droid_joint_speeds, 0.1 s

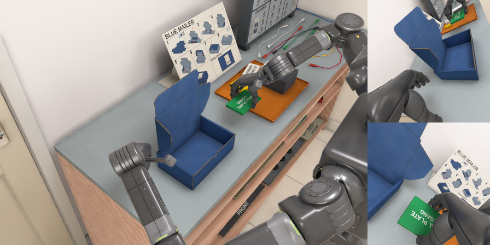R joints 112 49 -106 126 60 -75 84, 459 -165 131, 0 0 -100, 100 -4 0, 74, tips 15 3 124, 21 92 125, 4 92 125, -13 92 122, -28 89 109. L joints 60 60 -36 92 94 -77 -30, 514 317 143, 4 -6 -100, -60 80 -7, 85, tips 15 4 125, 21 -97 126, 4 -97 125, -13 -97 122, -27 -96 107. Torso joints 250. Base. Camera 28 738 952, 45 -56 -69, -78 -63 0

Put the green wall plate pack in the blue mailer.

[-0.05, -0.72, 0.09, -0.23, 0.05, -0.20, 0.44, 0.38, 0.000, 0.000, 0.000, 0.000, 0.000, 0.000, 0.000, 0.000, 0.000, 0.000, 0.000, 0.000, 0.000, 0.000, 0.000, 0.00, 0.01, 0.00, 0.01, 0.00, 0.00, 0.01, 0.11, 0.000, 0.000, 0.000, 0.000, 0.000, 0.000, 0.000, 0.000, 0.000, 0.000, 0.000, 0.000, 0.000, 0.000, 0.000, -0.001, 0.000, 0.000, 0.00]
